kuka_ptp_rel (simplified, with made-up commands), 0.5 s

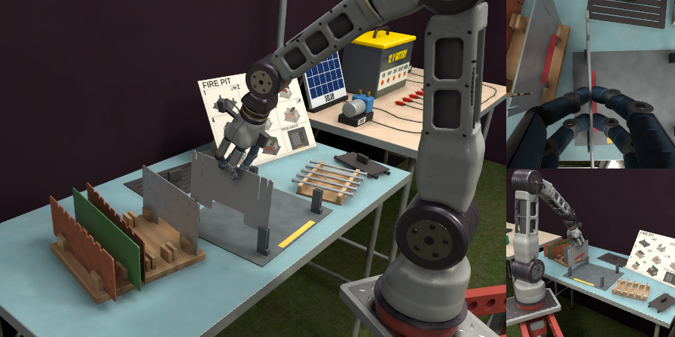R joints 55 2 128 -8 28 101, 562 -389 187, 15 -33 -93, -87 -50 4, 0, tips 18 -6 145, 18 6 146, -18 6 146, -18 -6 146. Torso joints 293. Base. Camera 972 585 681, -39 -82 -42, -91 41 6

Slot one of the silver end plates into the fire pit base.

PTP_REL {A1 -0.32, A2 3.63, A3 0.72, A4 -1.64, A5 -2.31, A6 1.87}
